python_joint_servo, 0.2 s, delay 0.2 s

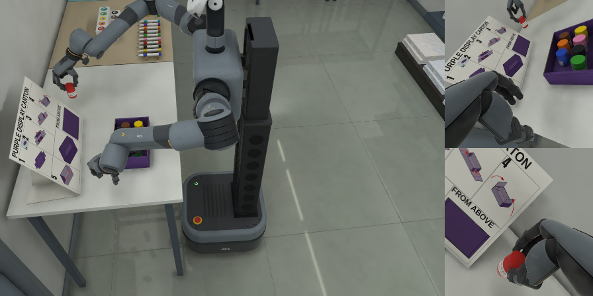R joints 76 67 -80 103 65 -49 47, 668 -170 952, 1 -1 -100, 96 29 0, 28, tips 16 22 124, 25 66 125, 6 66 124, -14 42 56. L joints 25 125 -37 134 132 -27 -33, 437 323 951, 1 -1 -100, -73 69 -1, 52, tips 16 -12 124, 27 -81 125, 6 -81 124, -13 -40 66. Torso joints 616. Base. Camera 119 1104 1989, -6 -65 -76, -100 7 2
right.servo_j([1.327, 1.176, -1.398, 1.801, 1.127, -0.856, 0.817])
right.gripper.move(0.028)
right.move_thumb(0.016, 0.022, 0.124)
right.move_index(0.025, 0.066, 0.125)
right.move_middle(0.006, 0.066, 0.124)
right.move_ring(-0.014, 0.042, 0.056)
left.servo_j([0.431, 2.187, -0.649, 2.341, 2.311, -0.466, -0.568])
left.gripper.move(0.052)
left.move_thumb(0.016, -0.012, 0.124)
left.move_index(0.027, -0.081, 0.125)
left.move_middle(0.006, -0.081, 0.124)
left.move_ring(-0.013, -0.040, 0.066)
torso.move(0.616)
base.move(0.000, 0.000, 0.000)

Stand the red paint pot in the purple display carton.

right.servo_j([1.258, 1.390, -1.375, 2.191, 1.005, -0.893, 0.987])
right.gripper.move(0.013)
right.move_thumb(0.019, 0.040, 0.120)
right.move_index(0.024, 0.055, 0.122)
right.move_middle(0.006, 0.060, 0.122)
right.move_ring(-0.013, 0.042, 0.057)
left.servo_j([0.434, 2.189, -0.651, 2.341, 2.313, -0.466, -0.570])
left.move_thumb(0.017, -0.012, 0.124)
